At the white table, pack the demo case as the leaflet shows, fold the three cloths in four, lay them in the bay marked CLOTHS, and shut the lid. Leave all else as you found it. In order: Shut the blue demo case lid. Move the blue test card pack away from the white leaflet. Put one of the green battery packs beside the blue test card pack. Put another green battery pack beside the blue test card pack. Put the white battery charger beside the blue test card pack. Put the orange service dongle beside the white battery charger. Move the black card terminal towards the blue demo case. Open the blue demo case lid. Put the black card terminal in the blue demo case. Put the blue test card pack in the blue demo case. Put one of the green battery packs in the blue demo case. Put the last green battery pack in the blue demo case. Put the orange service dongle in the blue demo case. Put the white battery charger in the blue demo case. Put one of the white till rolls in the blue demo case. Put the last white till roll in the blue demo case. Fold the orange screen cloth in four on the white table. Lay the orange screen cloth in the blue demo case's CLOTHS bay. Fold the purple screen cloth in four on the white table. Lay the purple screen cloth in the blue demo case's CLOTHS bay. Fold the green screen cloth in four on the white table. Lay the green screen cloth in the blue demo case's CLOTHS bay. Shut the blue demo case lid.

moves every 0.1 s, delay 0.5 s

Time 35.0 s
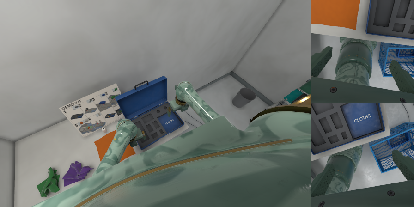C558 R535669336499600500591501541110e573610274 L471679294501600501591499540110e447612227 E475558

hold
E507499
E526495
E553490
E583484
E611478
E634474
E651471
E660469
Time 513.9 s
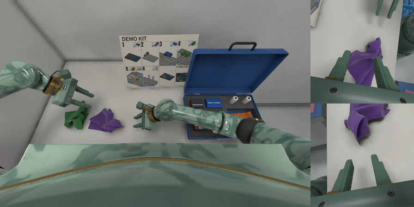C563 R474650298430571500500500600035e580599272 L431621314557582499499500400045e366554253 E500563

R494504499
R497502500
hold
hold
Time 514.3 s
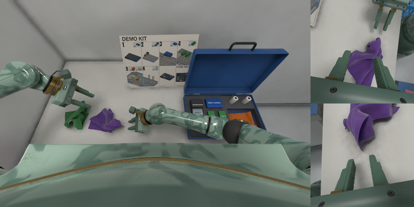C563 R465660297430572499498500600028e570602272 L431621314557582499499500400045e366554253 E500563

R493504500
R485508499500499500494
R482508499
R484505500
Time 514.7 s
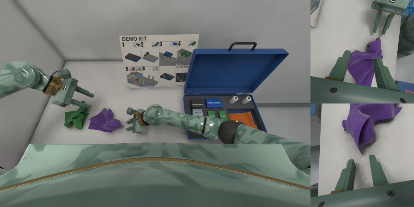C563 R462661297430572499499500600028e566602272 L431621314557582499499500400045e366554253 E500563

R491502500
hold
hold
R500500500500501500488
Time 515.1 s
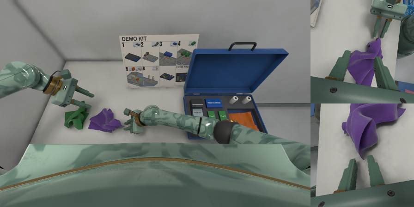C563 R458664297430572498498500600022e562602272 L431621314557582499499500400045e366554253 E500563

hold
hold
hold
R501499499500500500495
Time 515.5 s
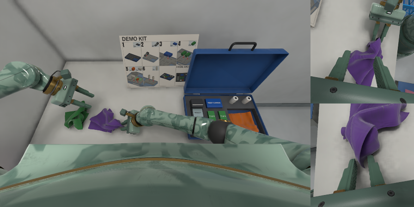C563 R455665297430572498498500600022e557602272 L431621314557582499499500400045e366554253 E500563

R501499499500500500495
R500500500
hold
hold
hold
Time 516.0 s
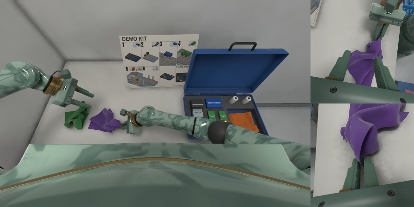C563 R454665297430572499499500600009e557602272 L431621314557582499499500400045e366554253 E500563

hold
hold
hold
hold
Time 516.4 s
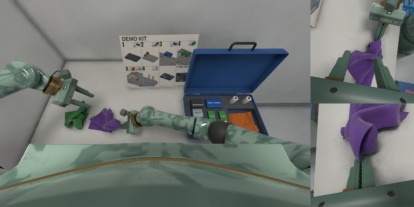C563 R455665297430572499499500600002e557602272 L431621314557582499499500400045e366554253 E500563

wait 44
R501494500500499498500
R502487500500499496500 L498499500500500499500
R503477501500500494500 L496499500
R504469502501501492500 L496498500500500498500
R505464502501501491500 L496498500500500498500
R507462502500500490500 L495498500500500498500
R509462502500500488500 L496498500500500497500
R511462503500501488500e494486519 L497498500500500497500
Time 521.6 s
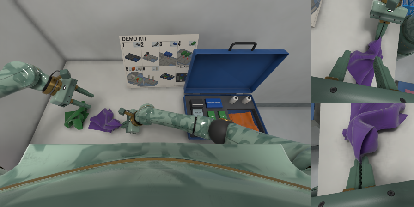C563 R455661297433575498498500600002e557602273 L430621314558581499499500400045e366554253 E500563

R512462504500501488500 L497498500500500497500
R513463504500501487500 L497498500500500497500
R514462504500501487500 L497499500500500497500
R514462504500501487500 L498499500500500497500
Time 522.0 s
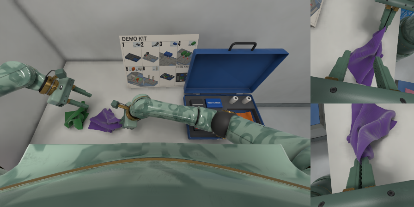C563 R458645298445583499499500600002e559598279 L428620314561579499499500400045e365553252 E500563

R517463504499501487500 L501499500500500496500
R520465505499501488500 L504499499500500496503
R524467505500500488500 L508500499500500496503
R527469505500500488500 L510500499500500496500
